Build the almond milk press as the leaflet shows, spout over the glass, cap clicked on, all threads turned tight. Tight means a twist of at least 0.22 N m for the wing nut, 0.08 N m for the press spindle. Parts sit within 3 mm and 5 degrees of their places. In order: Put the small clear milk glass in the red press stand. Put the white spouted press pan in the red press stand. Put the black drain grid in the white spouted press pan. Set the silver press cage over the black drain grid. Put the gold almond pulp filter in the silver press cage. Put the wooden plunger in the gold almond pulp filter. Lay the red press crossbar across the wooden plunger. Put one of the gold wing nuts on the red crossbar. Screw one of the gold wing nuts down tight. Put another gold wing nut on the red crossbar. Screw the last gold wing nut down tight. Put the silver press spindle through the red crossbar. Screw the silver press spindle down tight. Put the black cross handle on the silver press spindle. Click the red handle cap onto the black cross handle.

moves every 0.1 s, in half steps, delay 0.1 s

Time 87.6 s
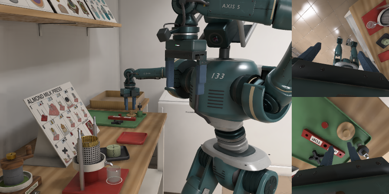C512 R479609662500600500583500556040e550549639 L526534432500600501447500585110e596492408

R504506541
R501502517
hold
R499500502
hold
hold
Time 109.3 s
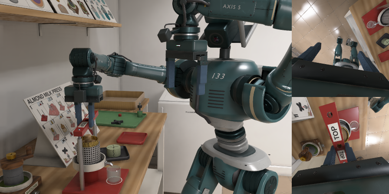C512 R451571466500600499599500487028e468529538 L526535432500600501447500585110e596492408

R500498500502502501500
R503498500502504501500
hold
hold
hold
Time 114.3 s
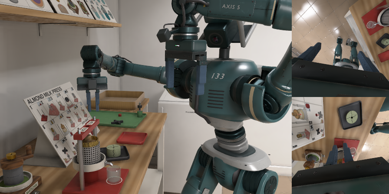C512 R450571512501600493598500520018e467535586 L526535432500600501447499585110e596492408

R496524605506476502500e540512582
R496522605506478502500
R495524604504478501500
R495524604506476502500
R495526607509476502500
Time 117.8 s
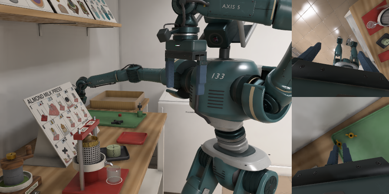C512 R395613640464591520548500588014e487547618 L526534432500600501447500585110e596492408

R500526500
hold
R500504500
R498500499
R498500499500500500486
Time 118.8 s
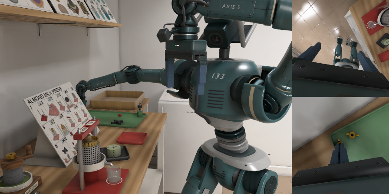C512 R394617640464591520548500588003e486549616 L526534432500600501447500585110e596492408

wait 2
R506494500500502500500
R516488500500506500500
R536490502500512500500
R557496504498518499500
R571498503498524499500
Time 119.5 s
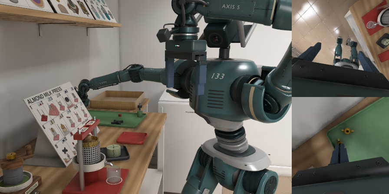C512 R400616640465591522554500584003e490547620 L526535432500600501447500585110e596492408

R580498503500526500500
R581500504500528500500e565498538
R580502506498528499500e560504531 Le499502502
R568502504500522497500
R551506502500516497500
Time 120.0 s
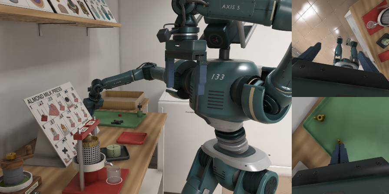C512 R422616641472591530573500568003e508546632 L526534432500600501447500585110e596492408

R530510502498510499500
R514512502500506500500
hold
hold
hold
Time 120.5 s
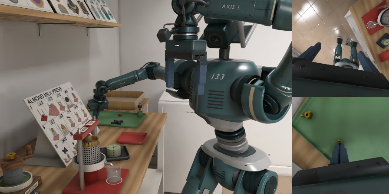C512 R427617641474591532578500563003e513546634 L526535432500600501447500585110e596492408

hold
R500502500500500500511
hold
hold
hold
R500498500498500499520
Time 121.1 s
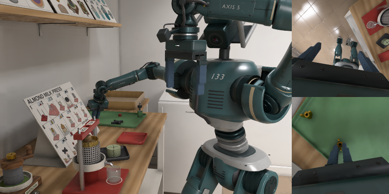C512 R427618641474591532578500563014e512546634 L526534432500600501447500585110e596492408

R497498500494500495500
R497498500488498490500
R497498503485500487500
R498496506482500487500
R497494503481500486500
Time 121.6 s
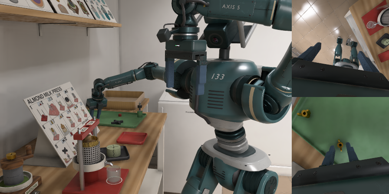C512 R427617642482596523578499563034e510546633 L526534432500600501447500585110e596492408

R497494503482500484500
R496496502482500484500
R496496502481500486500
R497496503484500488500
R499496502488500490500
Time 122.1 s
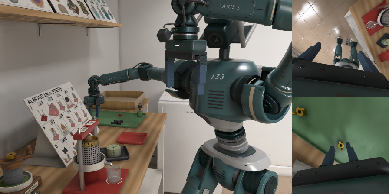C512 R426616643496600505578500563034e502546629 L526535432500600501447500585110e596492408

R500498500492500493500
hold
R500500503
hold
R500500500
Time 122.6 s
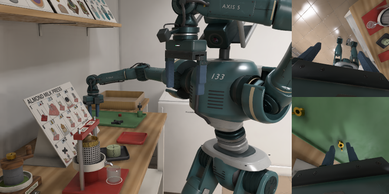C512 R426615643500600500578500563034e498547627 L526534432500600501447500585110e596492408

hold
R503508500500498500500
R504518501
R503526500
R500526500
R500516500
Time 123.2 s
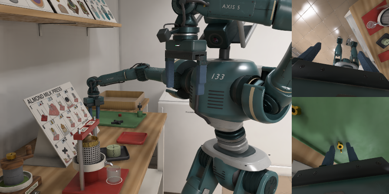C512 R427619643500600500577500564034e498547627 L526534432500600501447500585110e596492408

hold
hold
R500500500500500500477
hold
hold
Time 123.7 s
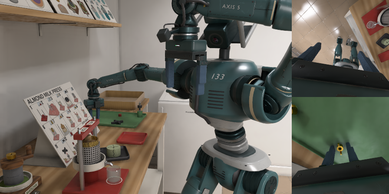C512 R427621643500600500577500564030e497547626 L526534432500600501447500585110e596492408

hold
hold
hold
R500500500500500500494
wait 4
R500484497
R501466490
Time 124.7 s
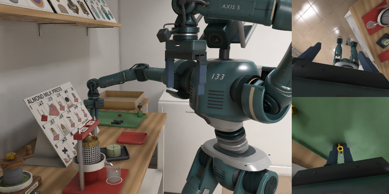C512 R427621643500600500577500564016e497547626 L526535432500600501447500585110e596492408

R503444469
R506428447
R508424433500498497500
R509426426
R509428423
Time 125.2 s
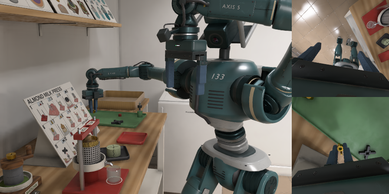C512 R428603630500600500577500564016e502546629 L526534432500600501447500585110e596492408

R510430421
R508430420
R508432420
R508430420
R510432418498498499500
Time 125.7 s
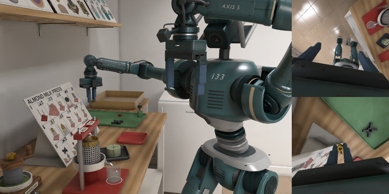C512 R430583608500600501577500564016e501545628 L526535432500600501447500585110e596492408

R510434416
R509440413
R509450410e464482469
R509462404500498500500e461478466
R511478399e463478463
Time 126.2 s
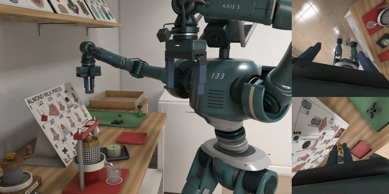C512 R432567583500600500576500565016e491542622 L526534432500600501447500585110e596492408

R511492396
R511496393
R511502393
R512502394
R512500394498498499500
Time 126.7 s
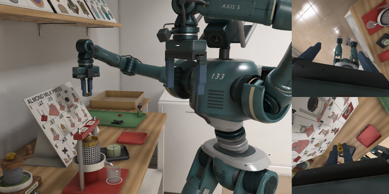C512 R435565554500600501576500565016e480537610 L526534432500600501447500585110e596492408

R511500393
R509500394
R512500394
R512500394
R511500393e474482417
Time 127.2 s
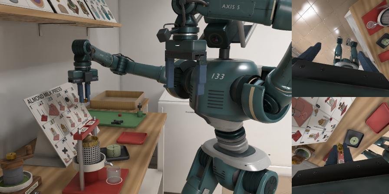C512 R439565525500600500575500566016e470534591 L526534432500600501447500585110e596492408

R511500393e480482414
R512500394e485486410
R512500394500498500500
R511500393
R511500393
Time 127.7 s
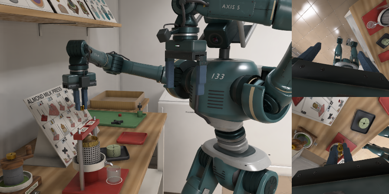C512 R442565495500600501575499566016e465530566 L526535432500600501447500585110e596492408

R512500394
R511502396
R510502397
R510500403
R508500427
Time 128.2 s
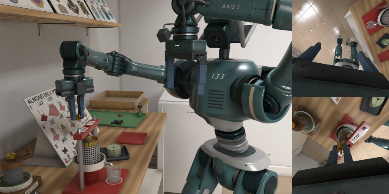C512 R445565466500600501575499566016e469528537 L526534432500600501447500585110e596492408

R504500453
R500500479
hold
hold
hold
R507502492
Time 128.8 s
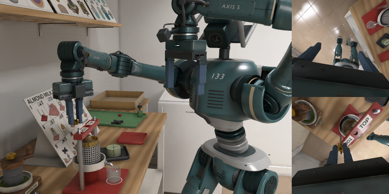C512 R445565457500600500575500566016e475527524 L526534432500600501447500585110e596492408

R514504483
R517506480
R514506483
R509508489
R504512495498500499500
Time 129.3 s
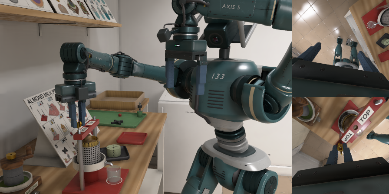C512 R449566453500600500575500566016e477528521 L526535432500600501447500585110e596492408

R500514500
R499514502
R500512500
R500510500
R500506500
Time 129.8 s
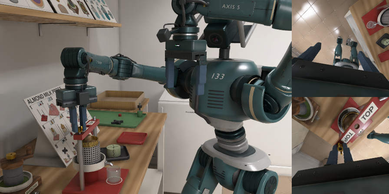C512 R449570453500600500575500566017e476529521 L526535432500600501447500585110e596492408

hold
hold
R500506500501546498500
R500506500501584498521
R500506500501562498500
R500506500501522498500
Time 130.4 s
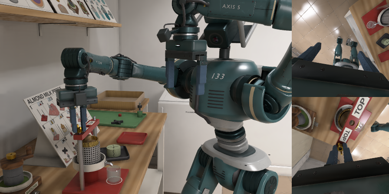C512 R449570453500600499592500540018e476529521 L526534432500600501447500585110e596492408

hold
hold
hold
R500500503
R501496520
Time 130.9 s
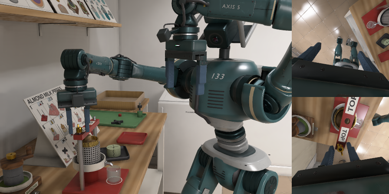C512 R449571453500600500595500531037e476530521 L526534432500600501447500585110e596492408

R505494536500498500500
R514496539500496500500
R525498527
R534500513500496500500
R537500500
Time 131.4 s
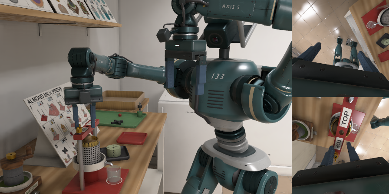C512 R453570460500600500594500533038e471530531 L526535432500600501447500585110e596492408

R533498483501496498500
R525500468501496498500
R516500461500496500500
R507500458500496500500
R490500465500496500500
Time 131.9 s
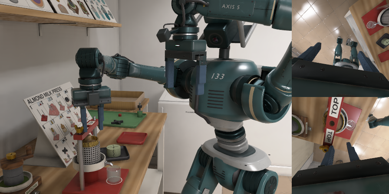C512 R459570454500600500593500536037e473529527 L526534432500600501447500585110e596492408

R473502476498496499500
R464502490498496499500
R462502501499496502500
R466502518
R474502533499498502500
